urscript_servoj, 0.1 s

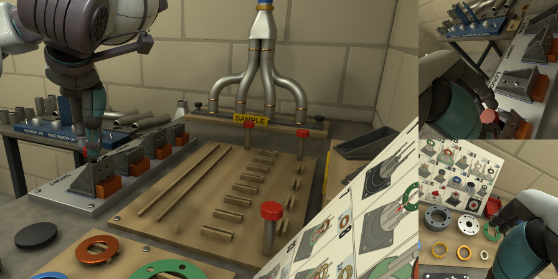R joints 137 34 -72 100 71 -97 63, 774 -59 322, 0 0 -100, 100 -1 0, 119, tips 21 -14 152, 30 130 154, 6 130 155. L joints -34 137 66 98 125 -110 -146, 645 254 96, 0 -1 -100, 95 -31 0, 19, tips 22 -37 153, 34 -76 154, 9 -77 154. Torso joints 323. Base. Camera 1164 31 295, -66 68 -33, 71 70 2
servoj([2.3848, 0.5974, -1.2593, 1.7540, 1.2344, -1.6952, 1.0915]) # right
rq_move(0) # right
set_thumb([0.021, -0.014, 0.152]) # right
set_index([0.030, 0.130, 0.154]) # right
set_middle([0.006, 0.130, 0.155]) # right
servoj([-0.6013, 2.3980, 1.1531, 1.7066, 2.1780, -1.9285, -2.5508]) # left
rq_move(214) # left
set_thumb([0.022, -0.037, 0.153]) # left
set_index([0.034, -0.076, 0.154]) # left
set_middle([0.009, -0.077, 0.154]) # left
set_torso([0.323])
set_base([0.000, 0.000, 0.0000])

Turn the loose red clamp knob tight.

servoj([-0.5981, 2.4003, 1.1525, 1.7059, 2.1804, -1.9310, -2.5455]) # left
rq_move(245) # left
set_thumb([0.021, -0.049, 0.150]) # left
set_index([0.033, -0.070, 0.152]) # left
set_middle([0.009, -0.071, 0.152]) # left
